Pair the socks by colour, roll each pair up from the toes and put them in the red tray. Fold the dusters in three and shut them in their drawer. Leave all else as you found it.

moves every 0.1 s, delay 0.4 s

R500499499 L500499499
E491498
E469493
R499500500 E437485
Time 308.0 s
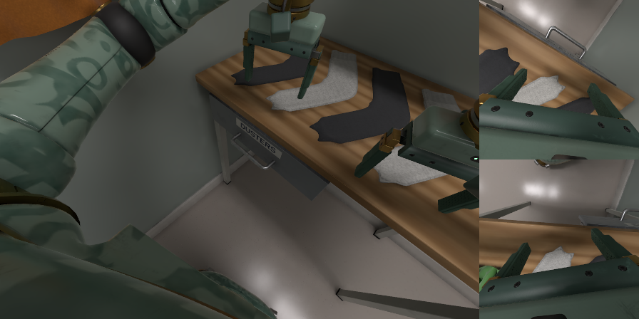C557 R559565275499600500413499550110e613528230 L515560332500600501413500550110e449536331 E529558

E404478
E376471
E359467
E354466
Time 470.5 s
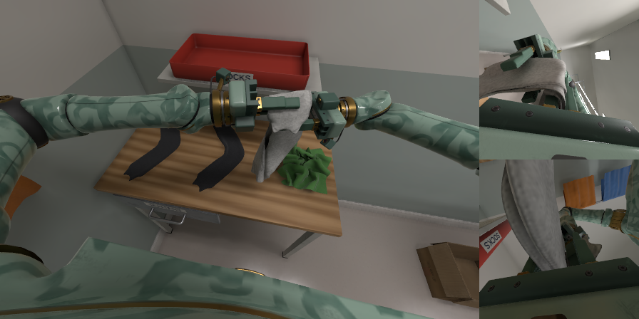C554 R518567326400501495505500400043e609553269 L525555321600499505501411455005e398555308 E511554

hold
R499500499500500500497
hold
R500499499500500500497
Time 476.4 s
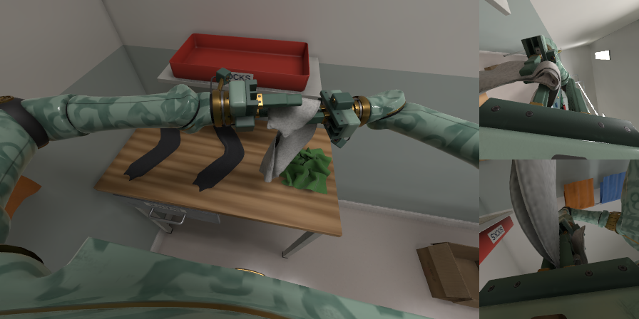C554 R527567327400502496505506400004e613552266 L525555321600499505501411455028e398555308 E511554

R513497502506500501500
R510496502509499500500
R509494502512499501500 L500500500501500500503
R508491502515500501500 L500500500506500500500
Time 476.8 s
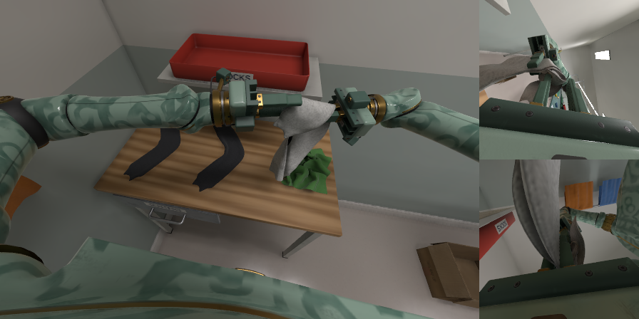C554 R535566327400502496504512401004e614552264 L525555321600499505501411455029e398555308 E511554

R508489502516500501500 L500499499512500501500
R507486502517499501500 L500499499515500501503
R506485502517499502500 L500499499515500501506
R505484502517500502500 L500500500514500501500
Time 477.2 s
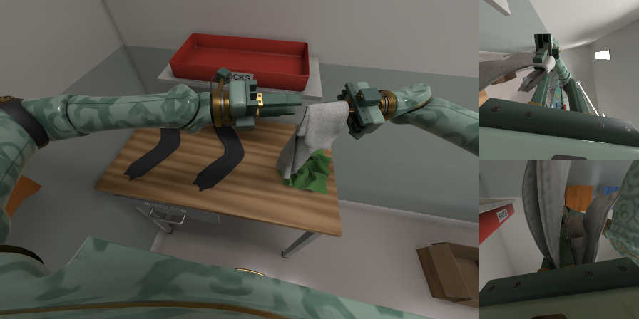C554 R539563328400502496505529404004e615552263 L525555321600499505501412452031e398555308 E511554

R505482502517500501500 L500500500515500501503
R504482502516500501500 L500500499515500500500
R503482503516499501500 L499499499515500500503
R502484503517499502500e499493503 L499499499515500501500
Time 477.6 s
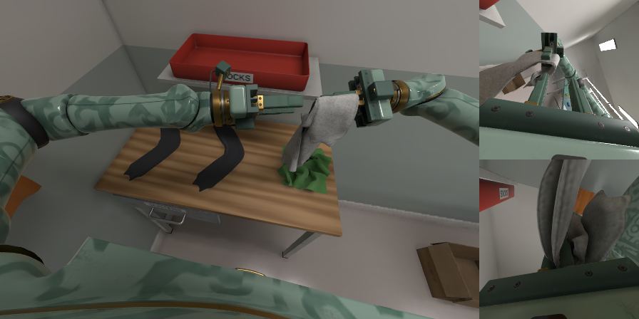C554 R542557329400502496505551414004e616551263 L525555321600499504502424435037e399555308 E511554

R501484503517499502500e499493503 L500499500515500501503
R500484503517500501500e499496503 L500500499515500501500
R500484504516500501500 L500500499515500501500
R499485504516500501500 L500499499514500501500
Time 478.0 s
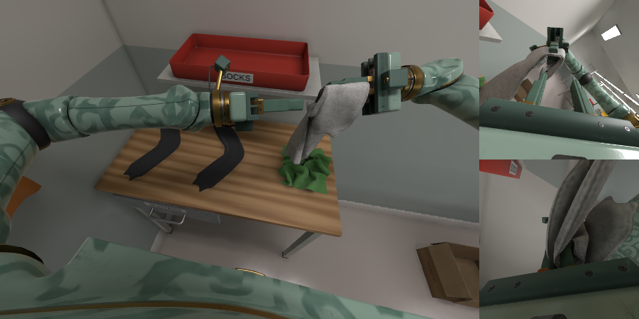C554 R544550330400502495505571429004e616548263 L525555321600499504503441419043e398556308 E511554

R499485503516500502500 L500499500514499501506
R498487503515500501500 L500500500515499500500
R498488503513500501500 L500500499515500500503
R498489502511499501500 L499500499515500501500
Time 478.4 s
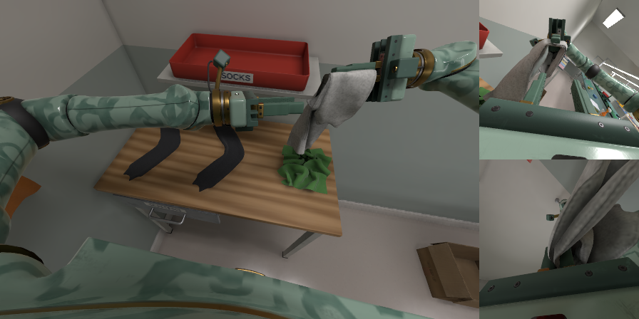C554 R544544332400502495504585448004e615547265 L525555321600499504503460409046e398555308 E511554

R498491502509499501500 L499499500515500501500
R498493501507500501500 L500499500515500501500
R499495501505500500500 L500500499513500501500
R500497500503500500500 L500499499508500500500
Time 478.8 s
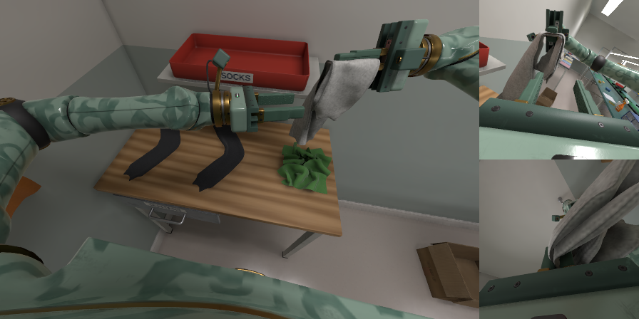C554 R543539333400502495503594466004e614546266 L525555321600499504504481402056e398555308 E511554

L500499499503500500503
hold
hold
hold
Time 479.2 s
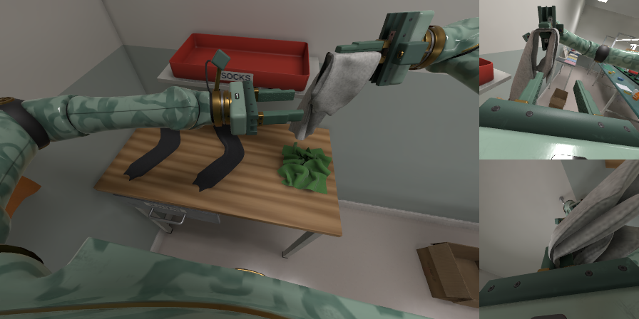C554 R543537334400502495503596474004e613545267 L525555321600499504504499400056e398556308 E511554

hold
hold
hold
hold
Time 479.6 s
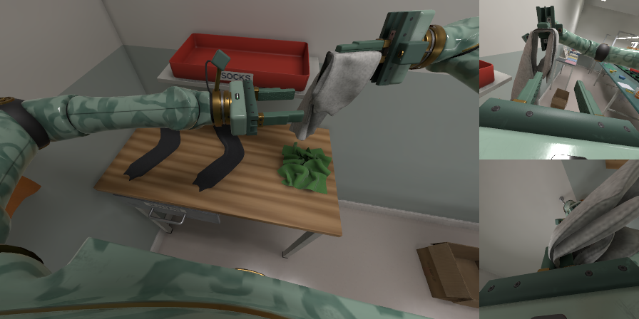C554 R543537334400502495503596474004e613545267 L525555321600499504504499400059e398555308 E511554

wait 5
R499501498 L500500500500500500497
R499502496
R498504494 L500499499500500500497
R498506493 L500499499
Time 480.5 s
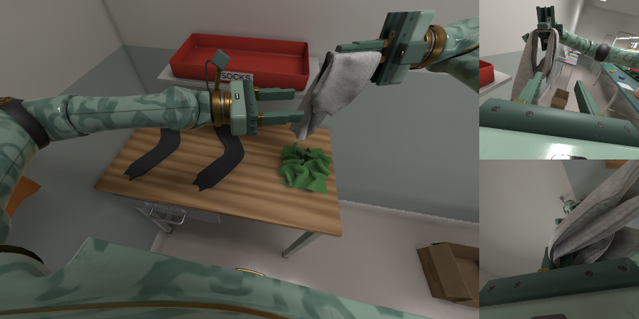C554 R543537334400502495503596474004e613545267 L525555321600499504504499400059e398555308 E511554

R497507492 L500500499500500500497
R497508491500500501500
R496507491 L500499500500500500497
R496506492
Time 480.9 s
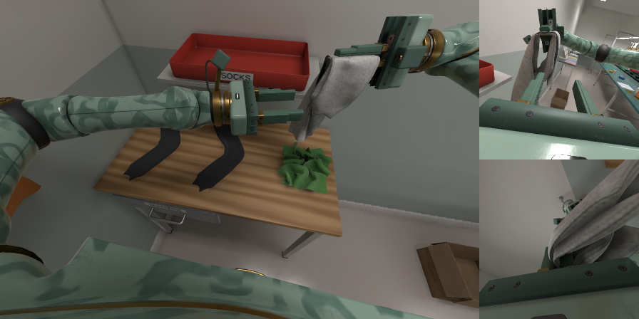C554 R542538332400502495503596473004e614546265 L525555321600499504504499400052e398555308 E511554

R495504493 L500499499501500500497
R495502494 L499500499
R494501495 L499500499500500500497
R493501496500501500500
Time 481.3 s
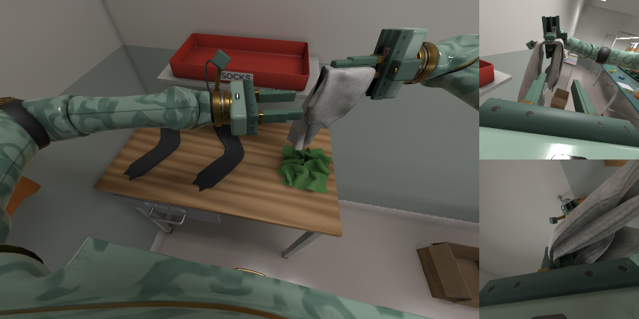C554 R540542329400501496502596473004e616549263 L525555321600499504504499400046e398555308 E511554

R491501496 L500499500500500500497
R490500496500500500500
R489500497 L500500499500500500497
R488501497
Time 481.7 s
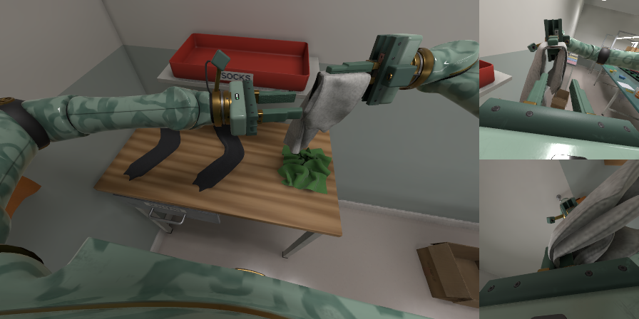C554 R538543327400501496502596473004e616550262 L525555321600499504504499400040e398556308 E511554

R487501498 L500499499500500500497
R486500498 L500499500
R485500499 L500500500500500500497
R484500500
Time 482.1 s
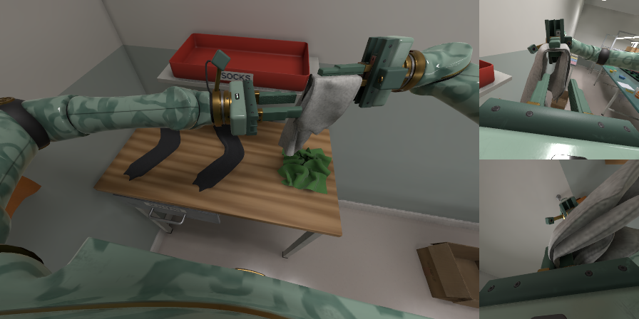C554 R533543326400501496502596473004e616550262 L525555321600499504504499400034e398555308 E511554

R483500500 L500499499500500500497
R484499501
R486499501
R488499501
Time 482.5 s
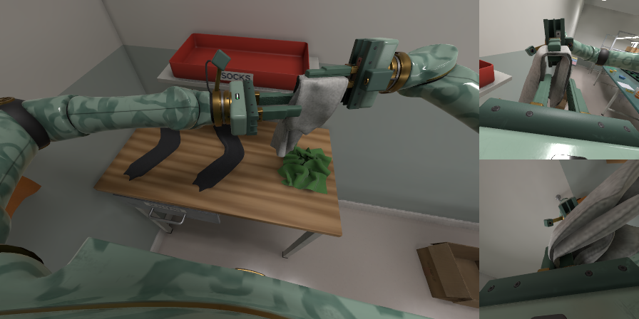C554 R527543326400501496502596473004e614551265 L525555321600499504504499400028e399556308 E511554

R490500501
R493500501
hold
hold
